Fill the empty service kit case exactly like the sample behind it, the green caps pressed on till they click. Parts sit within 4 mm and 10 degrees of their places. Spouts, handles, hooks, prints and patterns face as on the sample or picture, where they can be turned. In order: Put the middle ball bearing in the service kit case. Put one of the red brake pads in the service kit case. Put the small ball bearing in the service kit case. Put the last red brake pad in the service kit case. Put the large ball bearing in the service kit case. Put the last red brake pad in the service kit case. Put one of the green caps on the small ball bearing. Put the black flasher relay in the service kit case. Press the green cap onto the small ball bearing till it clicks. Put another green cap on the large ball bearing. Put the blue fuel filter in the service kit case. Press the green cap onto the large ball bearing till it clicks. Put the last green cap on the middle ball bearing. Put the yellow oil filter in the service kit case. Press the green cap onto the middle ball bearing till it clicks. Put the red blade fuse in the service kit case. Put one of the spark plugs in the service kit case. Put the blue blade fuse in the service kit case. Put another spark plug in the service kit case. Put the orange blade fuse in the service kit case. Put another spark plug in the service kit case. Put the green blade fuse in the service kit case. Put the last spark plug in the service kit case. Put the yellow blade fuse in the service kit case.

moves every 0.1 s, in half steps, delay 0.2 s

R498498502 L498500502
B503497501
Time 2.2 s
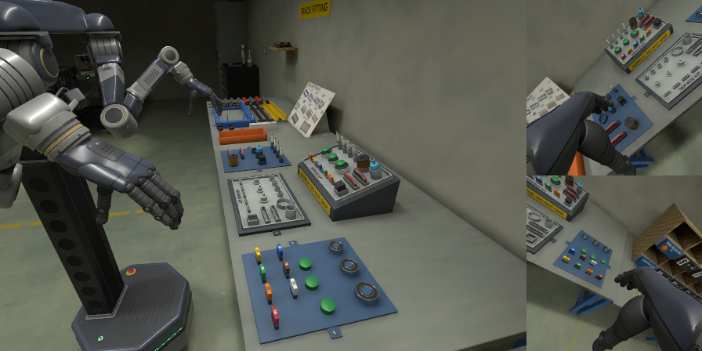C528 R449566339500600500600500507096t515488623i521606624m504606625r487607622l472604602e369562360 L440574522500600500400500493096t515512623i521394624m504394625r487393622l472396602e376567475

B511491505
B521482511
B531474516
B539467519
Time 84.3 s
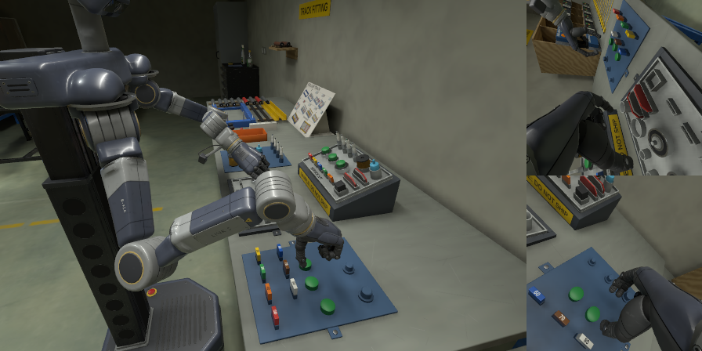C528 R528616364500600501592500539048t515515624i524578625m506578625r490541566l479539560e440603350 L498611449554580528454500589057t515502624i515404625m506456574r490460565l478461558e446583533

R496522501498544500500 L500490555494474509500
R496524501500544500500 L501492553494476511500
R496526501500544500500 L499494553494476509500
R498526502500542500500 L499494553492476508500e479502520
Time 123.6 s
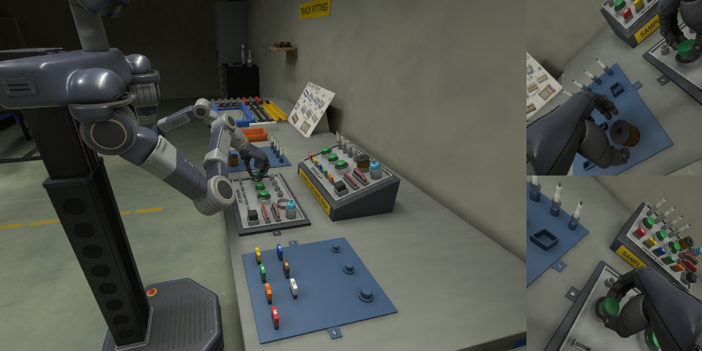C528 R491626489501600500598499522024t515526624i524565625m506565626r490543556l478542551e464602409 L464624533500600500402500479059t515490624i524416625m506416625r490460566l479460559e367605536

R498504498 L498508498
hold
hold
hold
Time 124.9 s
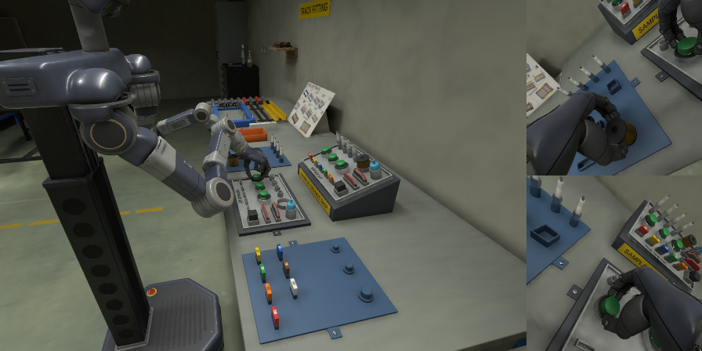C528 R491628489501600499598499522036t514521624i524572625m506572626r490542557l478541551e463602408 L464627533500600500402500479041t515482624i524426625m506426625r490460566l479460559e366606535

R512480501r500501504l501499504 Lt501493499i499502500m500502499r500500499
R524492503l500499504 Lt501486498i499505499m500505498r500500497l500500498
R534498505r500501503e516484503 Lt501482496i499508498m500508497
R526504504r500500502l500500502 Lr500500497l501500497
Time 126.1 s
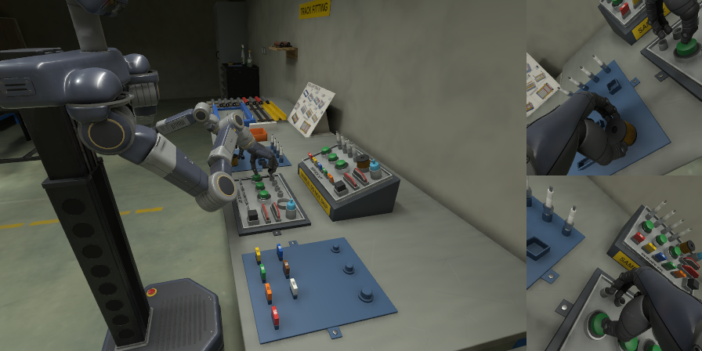C528 R498625490500600501598500522041t514518623i524574625m506574626r490540566l478539560e466599410 L463627533500600500402500479037t515480624i523428625m506428625r490460559l479460554e366605535

Rt502501502 L502500500r499499499l500499499
Rt503501502
Rt503502502
L504500501t500483497i500509499r500499499
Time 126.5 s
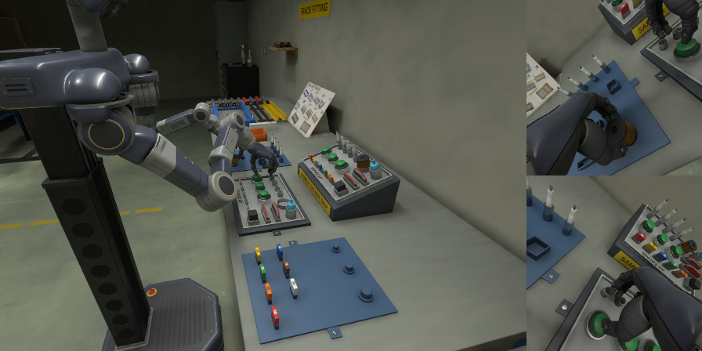C528 R498625490499600500598501522040t514519624i524574625m506574626r490540566l478539560e466599410 L463627533500600500402500479038t515480624i523428625m506428625r490459557l478458552e366606535

hold
Rt503502501 L504502501
hold
Rt504502501
hold
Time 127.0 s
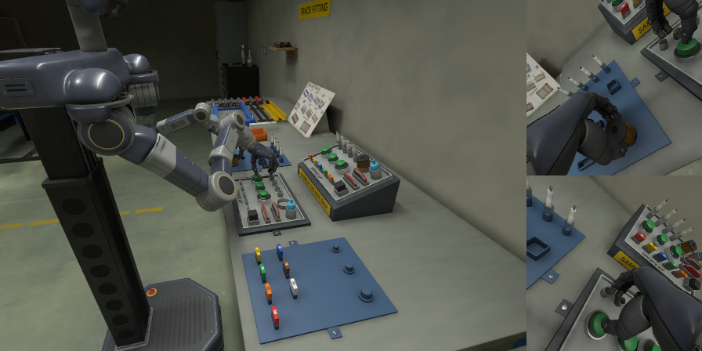C528 R498625490499600500598501522040t514519625i524574625m506574626r490540566l478539560e466599410 L464627533500600500402500479037t514481624i525429625m506428625r490458556l478458551e367606535

R497528495t502506500i500496500m500494499 L502494500
R497510497t501506499 L502486500
R500490480t500506500i500496501m500494500 L505474495
R503474449t500506499i500496500m500495500 L509464486
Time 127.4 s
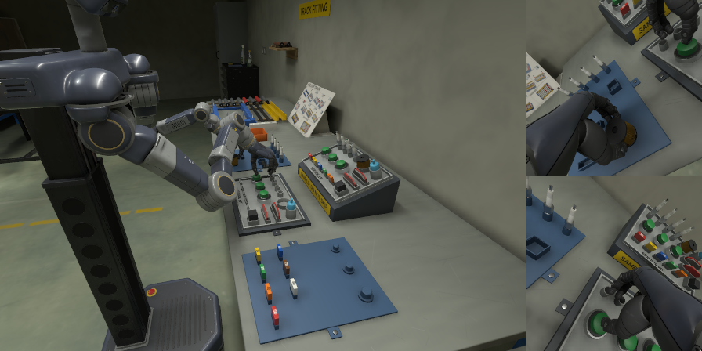C528 R498625490498600499598502522035t515521625i524571625m506570625r490540566l478539560e467599410 L464626533500600500402500479037t514481624i525429626m506428625r490458556l478458551e367606535

R502466418t500504500i500495500e495516439 L517458469
R498476397t500502500i500498500m500499500e486524425 L526460448
R500488389t501507499i499496499m500498499r500500499l501500499e471530420 L534468438t502482496r500499499l500500499
R504494388t500501500i500498500m500499500r500500501l501500500e460532422 L539478433
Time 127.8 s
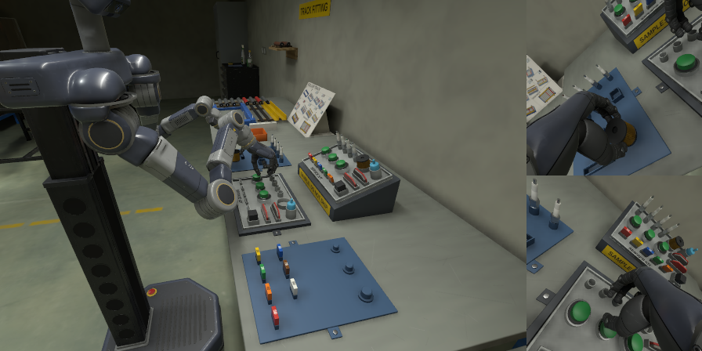C528 R499619475501600500598499522024t515527624i524566626m506565625r490540566l478539560e465603399 L468618527500600500402500479037t514481624i525429626m506428625r490458556l478458551e377605541

R504496390t500506498i499496499m500496499r500500499l500500499e451530426 L541486433500498500500
R502498390t499498500i500501500m500501500r500500501l500500501e442530430 L540490431
R502498388m500501501e434528438 L540490431
R502500388t500497501e427526449 L540492431
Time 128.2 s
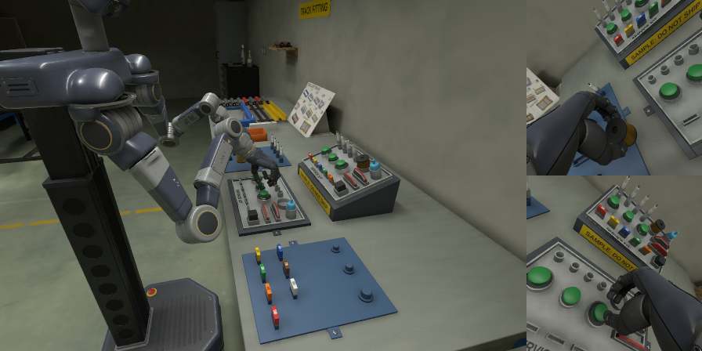C528 R500618451501600500598499522016t515532623i523563625m506563624r490540565l479539559e454610382 L477614513499600500402499478037t515481624i525428626m506428626r490457555l478458551e396604544

R504500390e425524461 L540496429
R504500390e424520471 L540498429
R504500388l500500499 L542498431
R502500388 L542498431
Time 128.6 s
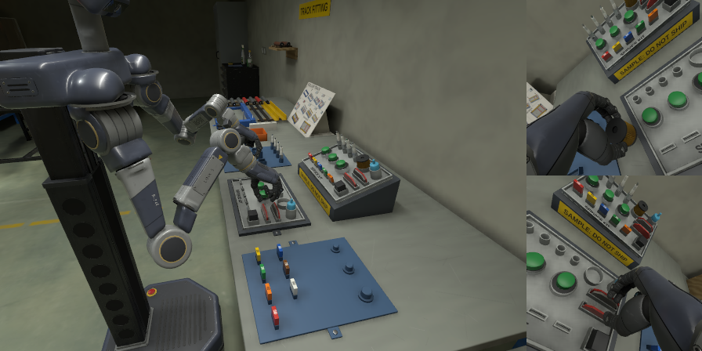C528 R501618430501600500598499522021t515529624i524565625m506565626r490540566l479539560e441614374 L485613500499600500402499478037t515481624i525428626m506428626r490457555l478458551e410602543

R502500388 L540500431
R502500388 L539500433e567480468
R502500390500500502500 L539500433e563478465
R504500390 L540500431e560480460
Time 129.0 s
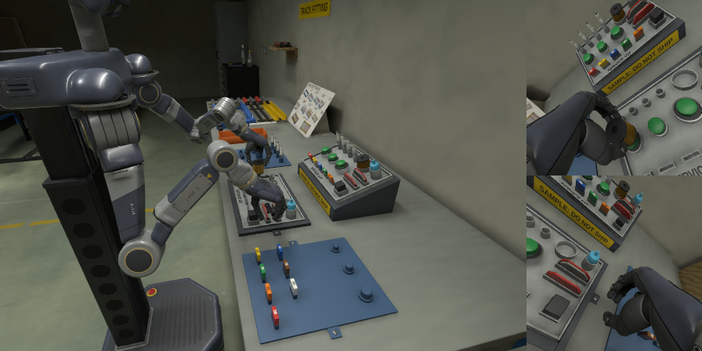C528 R502618406501600500598499522022t515529624i524565625m506565626r490540566l479539559e426618373 L494613485499600500402499478037t515481624i525428626m506428626r490457555l478458551e427599537

R504500390 L540502431e555480455
R502500390 L539504433e549480454
R502500390 L539504435e546480451
R501502392 L539506433e542480448
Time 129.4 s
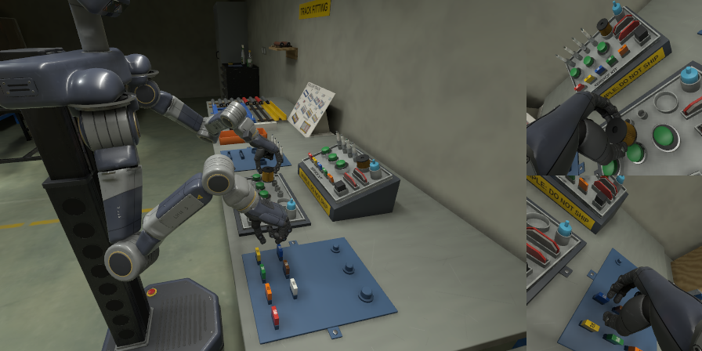C528 R503619378500600500598500522022t515529624i524565625m506565626r490540566l479539559e420617368 L505614468499600501402499478037t515481624i525428626m506428626r490457555l478458551e443593525

R501502392 L539508437e536480449
R503504392 L535510442e531482452
R502506400 L527514451e522488458
R500508416 L520518464e513494468
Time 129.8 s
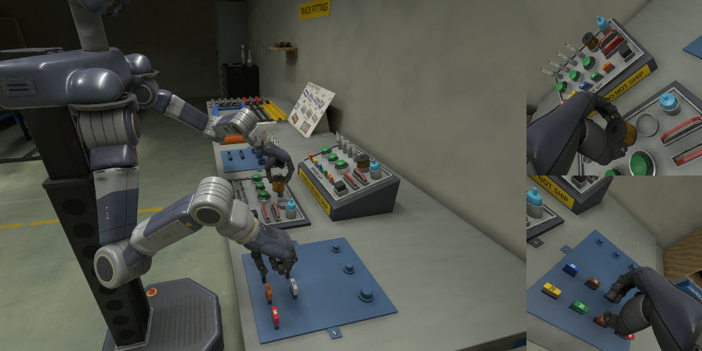C528 R504619357500600500598500522022t515529624i524565625m506565626r490540566l479539559e419615362 L513616456499600501402499478037t515481624i525428626m506428626r490457555l478458551e450590517

R499512438 L513518478t503482497i498509498
R500516465 L504516493
R499514487 L498510500
L498506502
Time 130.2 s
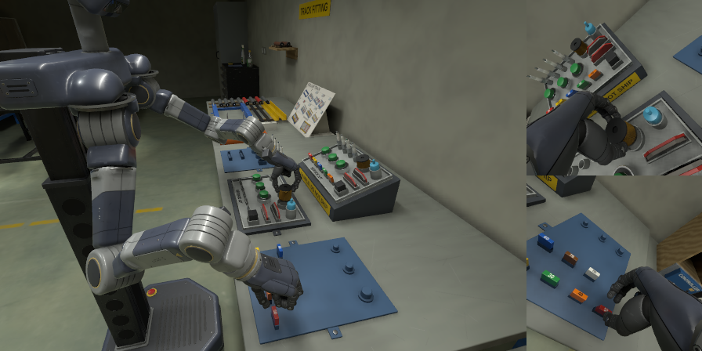C528 R504622340500600500598500522022t515529624i524565625m506565626r490540566l479539559e419611355 L517620448499600501402499478037t516481624i524428626m506428625r490457555l478458551e453588509

R498500502
hold
Lt500482496
hold
hold
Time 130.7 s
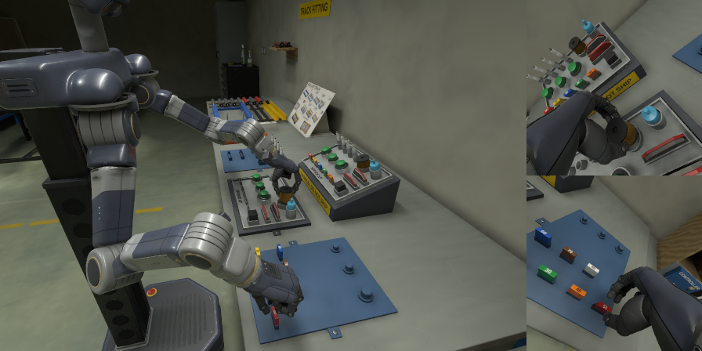C528 R505623339500600500598500522022t515529624i524565625m506565626r490540566l479539559e419611355 L517621448499600500402500478037t517481625i524428626m506429625r490457555l478458551e453588509

R497498505 L493496503
hold
R497498503 L495498503
hold
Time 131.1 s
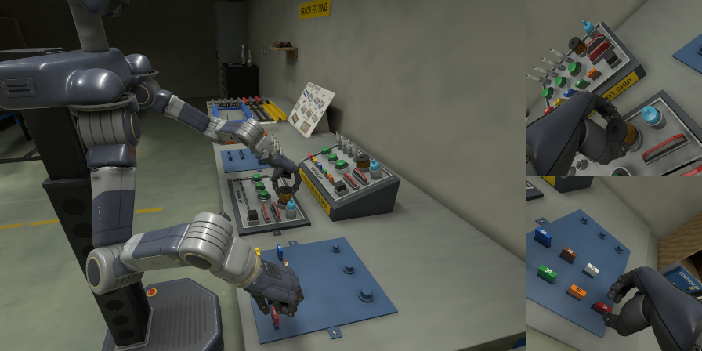C528 R504623339500600500598500522022t515529624i524565625m506565626r490540566l479539559e419611356 L517621448499600500402500478037t516481625i524428626m506428625r490457555l478458551e453589509

hold
R498504502 L498504502
R497510503 L496508501498500502500
R497514503 L495514503
R498516502 L497516503t499482496
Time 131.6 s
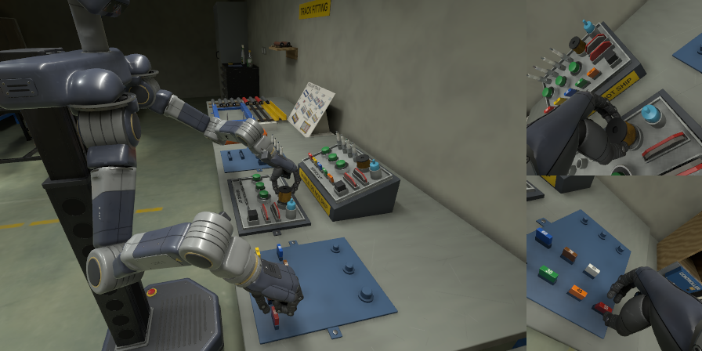C528 R504624340500600500598500522022t515529624i524565625m506565626r490540566l479539559e418612356 L517622448499600500402499478037t516481625i524428626m506428625r490457555l478458551e453589509

R498516502 L498516502
R498512502 L498514502
R498508502 L498510502
R498506502 L498506502
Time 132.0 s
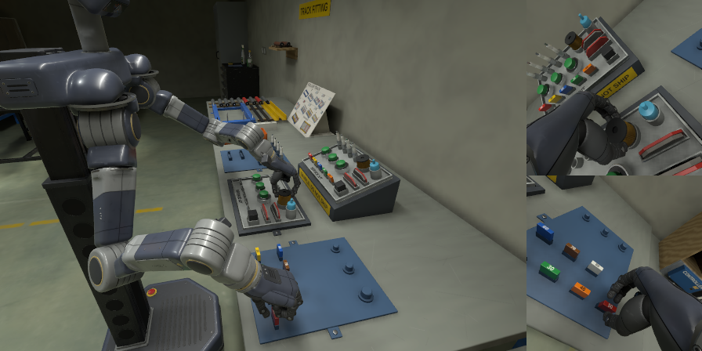C528 R504628340500600500598500522022t515529624i524565625m506565626r490540566l479539559e418613358 L516625448499600499402499478037t514481624i524428626m506428626r490457555l478458551e451591509

L498504502
R498500500
hold
hold
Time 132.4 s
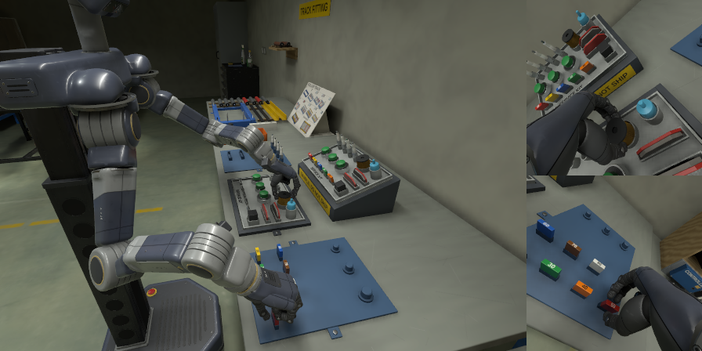C528 R504629340500600500598500522022t515529624i524565625m506565626r490540566l479539559e418613359 L516627448499600499402499478037t514481624i524429625m506428626r490457555l478458551e451591509

Rt500504500i500497500m500495499 Lt501486498i499506499m500507498
R498500502i500496500m500494499 L498502502t500495499i500502499m500502499
Rt500504500m500495500 Lt500501500i500499500m500499500
R498500502t500504500i500496500m500496500 Lt500502500i500498500m500498500
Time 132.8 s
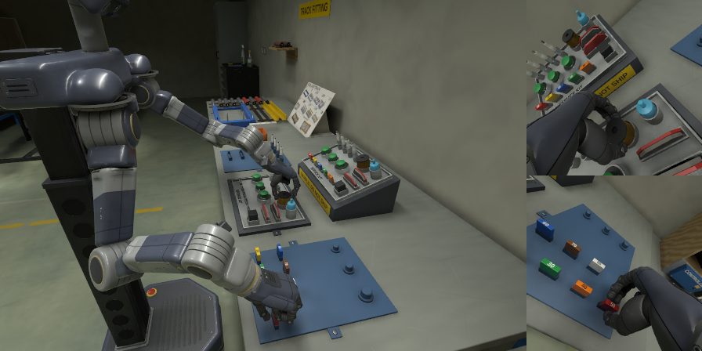C528 R504630340500600500598500522016t515531624i524563625m506561625r490540566l479539559e418613359 L516627448499600499402499478038t514481625i524428625m506428625r490457555l478458551e451591509

Ri500496500m500496500 Lt500503500i500497500m500497500
Rt500504500i500496500m500495500 Lt500504500i500496500m500496500
Rt500504500i500496500m500495500 L498488502t500504500i500494500m500494500r500501504l500501503
Rt500499500i500496500m500501500 L498476502t501502500
